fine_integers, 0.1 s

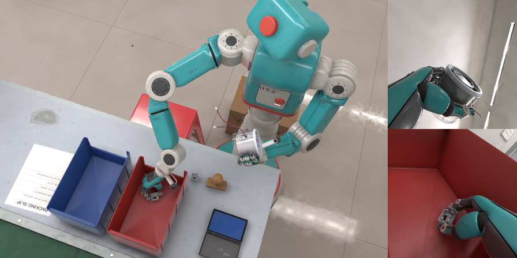R 426 -249 23, 34 24 -91, 48 -88 -5, 19, tips 9 15 83, 16 44 84, 4 43 84, -6 28 37, -14 27 34. L 321 -28 351, -11 -41 91, -92 -30 -24, 59, tips 10 4 82, 14 -66 82, 3 -64 84, -8 -65 81, -19 -69 67. Camera 759 -38 1228, -44 -13 -89, -33 94 3
42576,-24862,2320,-28409,-7053,-5969,1905,947,1453,8275,1593,4353,8385,410,4344,8354,-629,2837,3657,-1429,2719,3381,32055,-2785,35137,1744,-4810,18949,5914,991,378,8163,1421,-6606,8192,266,-6447,8381,-834,-6500,8136,-1851,-6892,6683

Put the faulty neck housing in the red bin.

42582,-24870,2331,-28393,-7018,-5948,439,997,2453,8025,1543,3903,8235,410,3794,8154,-633,2846,3634,-1410,2721,3387,32067,-2784,35150,1748,-4806,18948,4434,1142,-3752,7553,1367,-4591,8355,365,-4740,8182,-746,-5610,8215,-1849,-6894,6680
